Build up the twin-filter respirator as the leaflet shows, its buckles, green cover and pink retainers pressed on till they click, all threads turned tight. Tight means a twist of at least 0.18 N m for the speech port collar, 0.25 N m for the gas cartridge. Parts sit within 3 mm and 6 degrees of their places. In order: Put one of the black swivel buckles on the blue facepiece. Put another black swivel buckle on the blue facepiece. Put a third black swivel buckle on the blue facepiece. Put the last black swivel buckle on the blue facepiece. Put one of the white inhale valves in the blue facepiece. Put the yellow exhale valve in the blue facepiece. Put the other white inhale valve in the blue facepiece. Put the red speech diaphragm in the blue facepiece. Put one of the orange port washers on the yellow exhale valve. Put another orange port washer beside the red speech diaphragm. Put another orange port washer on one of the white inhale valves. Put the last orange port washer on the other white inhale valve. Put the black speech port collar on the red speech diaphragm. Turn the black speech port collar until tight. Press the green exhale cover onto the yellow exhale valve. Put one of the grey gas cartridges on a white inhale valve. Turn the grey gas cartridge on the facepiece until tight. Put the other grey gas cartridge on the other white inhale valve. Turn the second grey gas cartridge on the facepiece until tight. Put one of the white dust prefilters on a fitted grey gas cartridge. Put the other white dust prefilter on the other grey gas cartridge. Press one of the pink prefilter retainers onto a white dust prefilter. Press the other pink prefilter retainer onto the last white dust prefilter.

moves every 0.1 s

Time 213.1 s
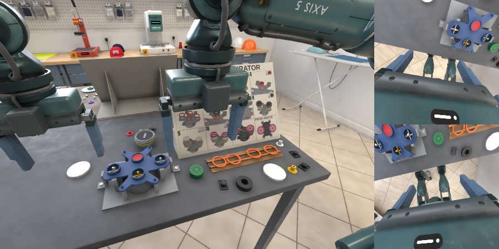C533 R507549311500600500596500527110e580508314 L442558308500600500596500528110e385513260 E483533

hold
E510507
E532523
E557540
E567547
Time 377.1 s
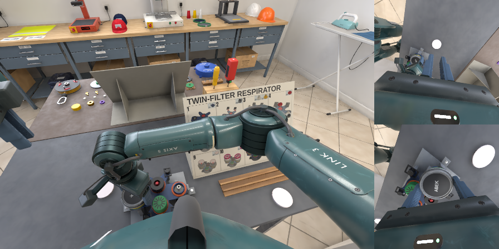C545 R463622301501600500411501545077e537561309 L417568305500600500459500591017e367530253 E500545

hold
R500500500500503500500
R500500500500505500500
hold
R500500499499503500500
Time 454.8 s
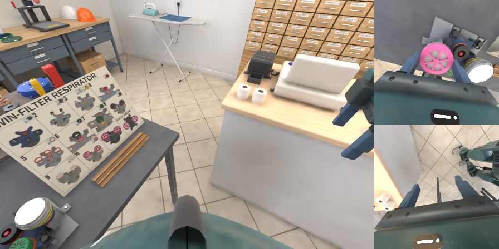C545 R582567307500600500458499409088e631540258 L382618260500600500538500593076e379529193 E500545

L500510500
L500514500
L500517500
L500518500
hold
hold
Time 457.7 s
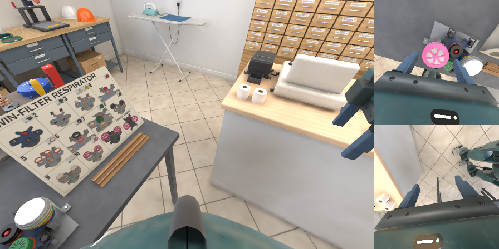C545 R582567307500600500458500409088e631540258 L378607262499600500537500593086e381528191 E500545

L466464522e490504512
L461467524500500499500e486504520
L459467525e484505525
L460468525
L461469525
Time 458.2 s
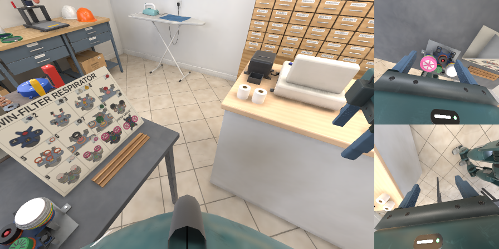C545 R582567307500600500458499409088e631540258 L359588274500600500537500593095e374530201 E500545

L460469524
L460469524
L461470523
L463471522
L470477518
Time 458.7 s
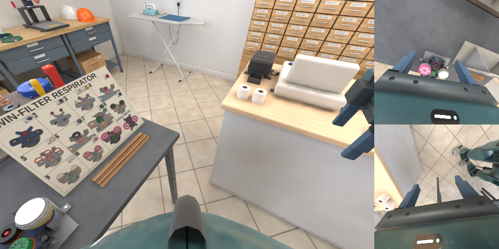C545 R582567307500600500458500409088e631540258 L338572287500600500538500593095e367532219 E500545

L478483514
L487491507500499501500
hold
hold
L500500500
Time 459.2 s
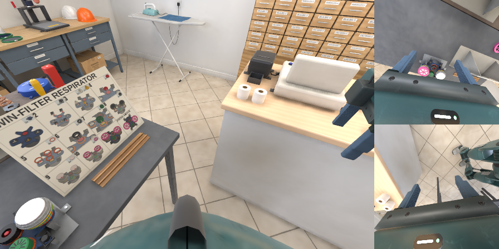C545 R582567307500600500458500409088e631540258 L332567290500600500537500593095e365534227 E500545

B501500499
B503503492
B508508479
B514513464
B520517451
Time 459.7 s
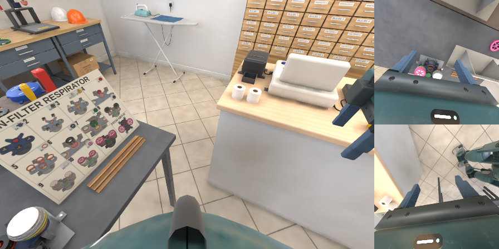C545 R582567308500600500458500409088e631540259 L332567290500600500537500593095e365534227 E500545

B524521440
B528523431
B530525426
B530525424
B529524428
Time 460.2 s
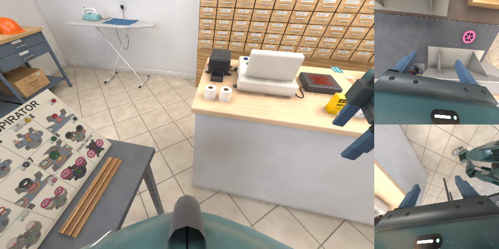C545 R582567307500600500458500409088e631540258 L332568290500600500537500593095e366534227 E500545

B527522434
B523520442
B518516452
B513512466
B507506481
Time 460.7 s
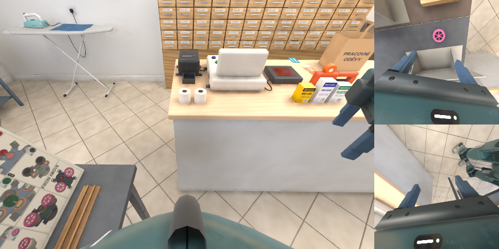C545 R582567307500600500458499409088e631540258 L332568290500600499537501593095e366534226 E500545

hold
hold
hold
hold
hold
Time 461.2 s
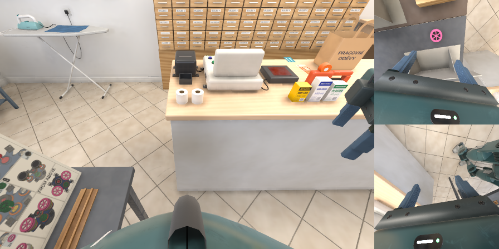C545 R582567307500600500458500409088e631540258 L332567290500600500537500593095e365534227 E500545

hold
hold
L501511501
L501525503
L502539504
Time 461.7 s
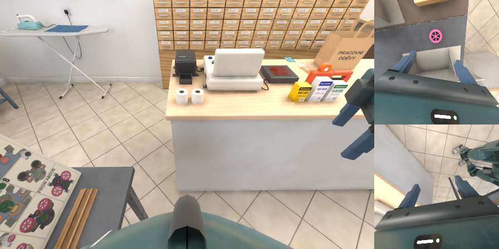C545 R582567307500600500458499409088e631540258 L332574291500600500537500593095e366533226 E500545

L502549506
L502556505
L502560503
L501561501
L500561501
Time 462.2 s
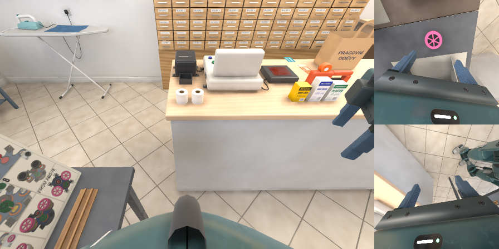C545 R582567307500600500458499409088e631540258 L333605293500600499537501593095e365533227 E500545

L500559501
L500555501
L500546500
L500535500
L500522500
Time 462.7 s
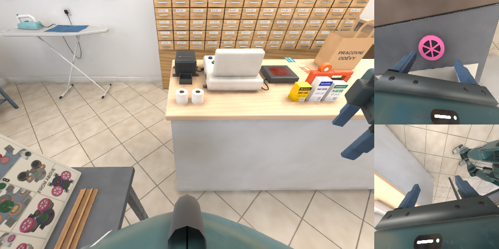C545 R582567307500600500458499409088e631540258 L333630293500600500537500593095e365538234 E500545

L500514500
L500507500
hold
hold
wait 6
L496504493
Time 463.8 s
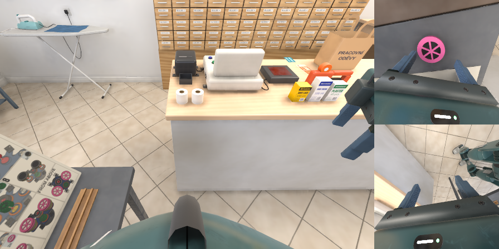C545 R582567307500600500458499409088e631540258 L333632293500600500537500593095e364539236 E500545

L492509487
L493517489
L498523496
L501521500
L501515500
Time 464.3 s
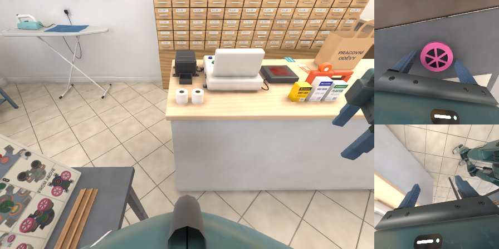C545 R582567307500600500458499409088e631540258 L331641289500600500537500593095e364541238 E500545

L500507500
hold
hold
L500500500500500500474
hold
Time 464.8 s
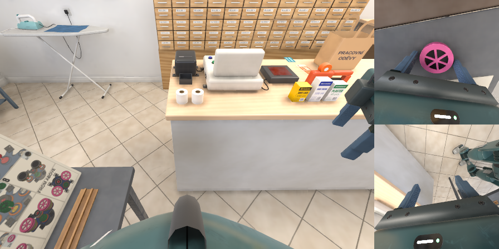C545 R582567307500600500458499409088e631540258 L331642289500600500537500593085e364542239 E500545

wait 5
L500500500500500500490
hold
hold
hold
hold
L500492500
L500482500
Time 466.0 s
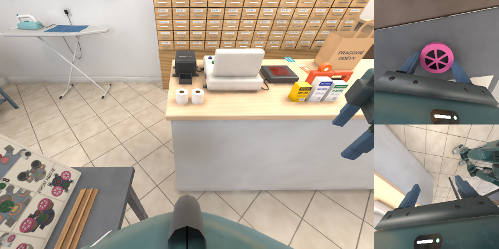C545 R582567307500600500458499409088e631540258 L331642289500600500537500593076e365542239 E500545

L500469500
L500459499
L501449499e501487476
L503443499e503489474
L504440498
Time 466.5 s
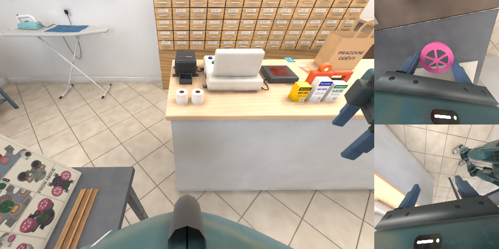C545 R582567307500600500458500409088e631540258 L332619289500600500537500593076e365535228 E500545

L506441497
L509440497
L512441496
L517443493e504494485
L523446492e505496483
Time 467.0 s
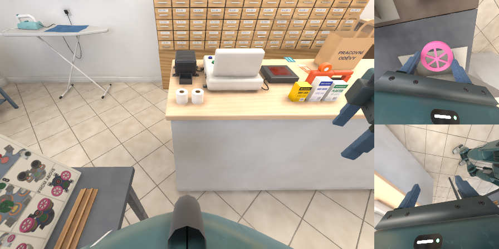C545 R582567307500600500458499409088e631540258 L337587287500600500537500593076e367530218 E500545

L530450493500502499500
L536454495500504499500
L542460499
L547464502e504484497
L551469506e506472501
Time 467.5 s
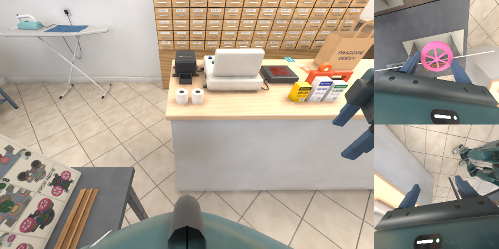C545 R582567307500600500458500409088e631540258 L356564285499600500540500592076e370526213 E500545

L554472509e508465503
L557478511500499499500e509465507
L557488512500498499500e505476511
L551506511500498499500
L543523510500498499500
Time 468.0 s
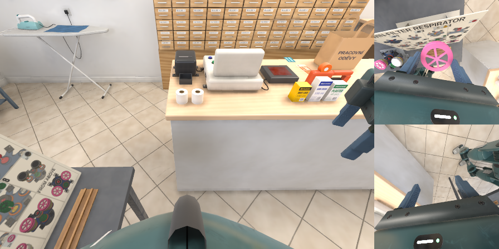C545 R582567307500600500458499409088e631540258 L384555289499600499538501592076e372512216 E500545

L527531506
L513530503
L504518501
L501507501
hold
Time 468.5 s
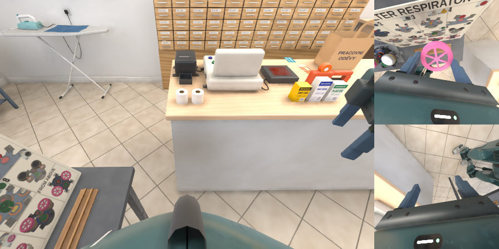C545 R582567307500600500458500409088e631540258 L392566291499600500537501593076e371514219 E500545

hold
B497500502
B487500508
B474501516
B460501523
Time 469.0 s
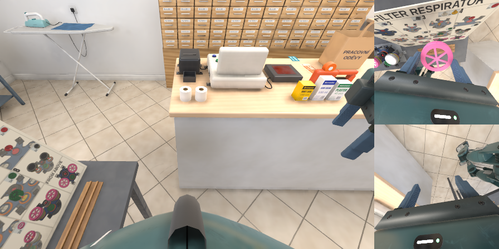C545 R582567307499600499458499409088e631540258 L392566291500600499537501593076e371514221 E500545

B449501530
B441500535
B438500538
B437500538
B439500537
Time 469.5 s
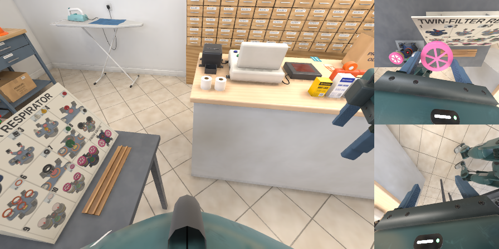C545 R582567307500600500458499409088e632540260 L392566291500600500537500593076e371514224 E500545

B444500534
B452500529
B463501522
B477501514
B491500507
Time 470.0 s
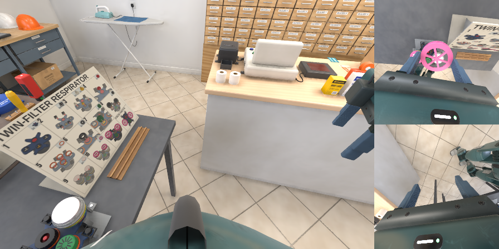C545 R582567308500600500458500409088e631540259 L392566291500600500537500593076e371514220 E500545

hold
hold
hold
hold
hold
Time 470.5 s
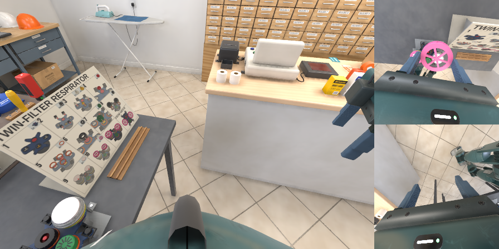C545 R582567307500600500458500409088e631540258 L392566291500600500537501593076e371514219 E500545

hold
hold
L505508495
L511517492
L519526494
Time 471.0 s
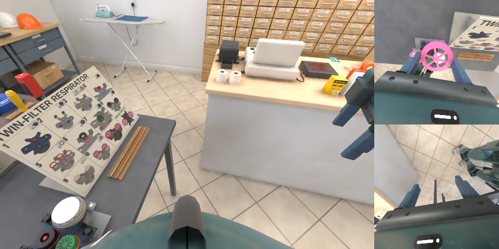C545 R582567307500600500458500409088e631540258 L395571289499600500537500593076e372514218 E500545

L525533499
L530539501
L532541502
L533542502
L532542502
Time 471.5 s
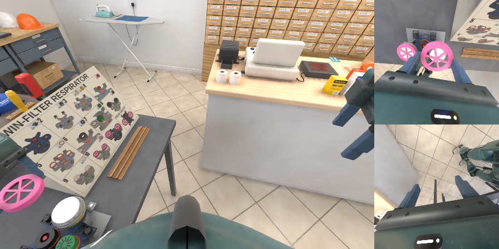C545 R582567307500600500458500409088e631540258 L411592289500600499537501593076e367521229 E500545

L531542502
L526539501
L518534500
L510528500
L504520500
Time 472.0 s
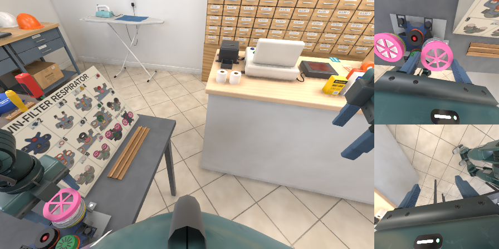C545 R582567307500600500458500409088e631540258 L421610289500600499537500593076e365541242 E500545

L501513500
L499507500
hold
hold
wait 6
L500500501
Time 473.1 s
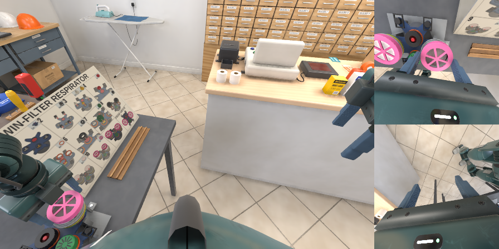C545 R582567307500600500458499409088e631540258 L421613289500600500537500593076e365543242 E500545

hold
hold
hold
L499500498
L499500496
L499500496
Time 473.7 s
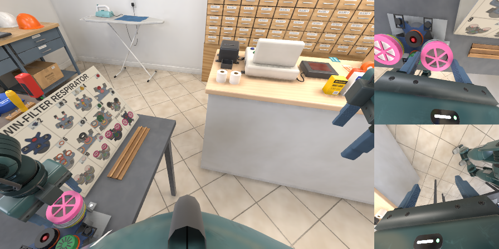C545 R582567307500600500458499409088e631540258 L421613289500600500537500593076e365542242 E500545

hold
L500503500
L500506500
L500508500
L500509500
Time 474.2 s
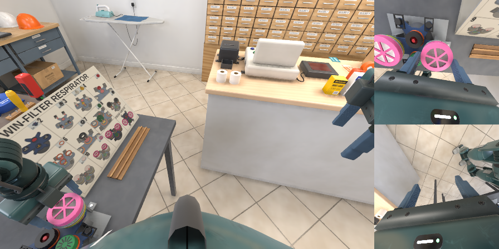C545 R582567307500600500458499409088e631540258 L421615288500600499537501593076e365542242 E500545

L500510500
L500510501
L500513500
L499517500
L499517500
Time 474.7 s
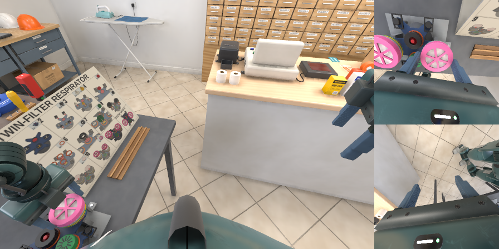C545 R582567308499600500458500409088e631540259 L420617289499600500537500593076e364543243 E500545

hold
hold
L500508501
L500504501
L500501501
L500499501
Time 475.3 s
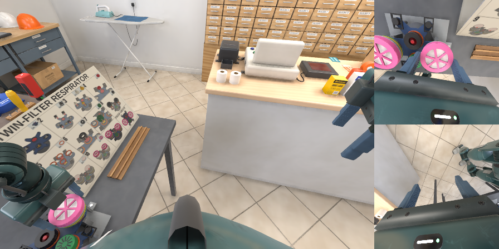C545 R582567307500600500458500409088e631540258 L421617288500600500537500593076e365543242 E500545

L500498501
hold
hold
hold
L500499501500500500510
hold
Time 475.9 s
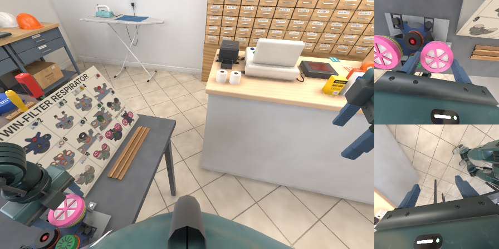C545 R582567307500600500458500409088e631540258 L421617288500600500537500593077e365543242 E500545

hold
L500500500
hold
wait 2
L500492500
L501483501
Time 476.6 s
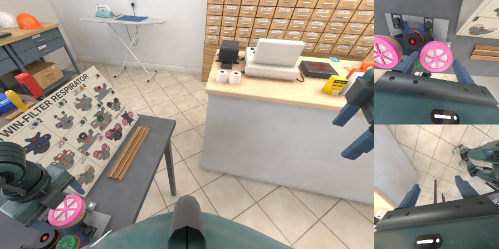C545 R582567307500600500458499409088e631540258 L421616288500600500537500593086e365542242 E500545

L505474509
L510469519
L516469534
L521473544e520556554
L524476548e526539562
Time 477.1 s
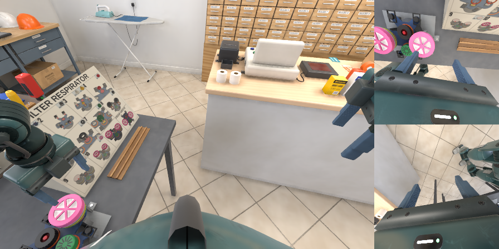C545 R582567307500600500458500409088e631540258 L427601301500600500537500593086e369558255 E500545

L523477546e525513558
L519481537e519496545
L514486528e513489531
L507492515e506492515
Le502496505
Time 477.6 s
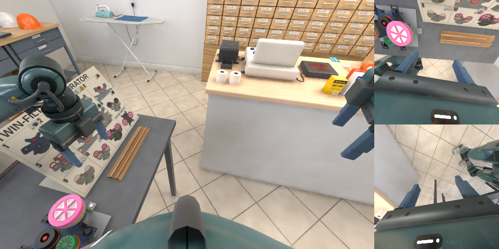C545 R582567307500600500458500409088e631540258 L435592318500600500537501593086e378559276 E500545

L500501500
hold
hold
hold
hold
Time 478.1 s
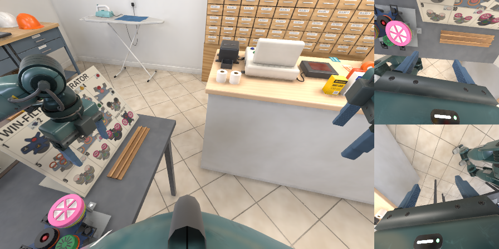C545 R582567307500600500458499409088e631540258 L435592319500600500537500593086e378559276 E500545

hold
hold
hold
hold
hold
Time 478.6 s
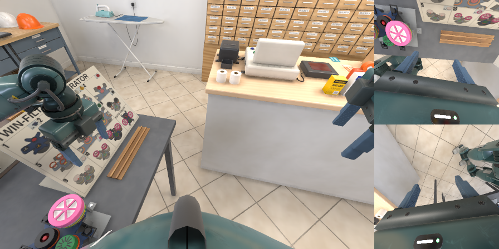C545 R582567307500600500458499409088e631540258 L435592319500600500537500593086e378559276 E500545

done
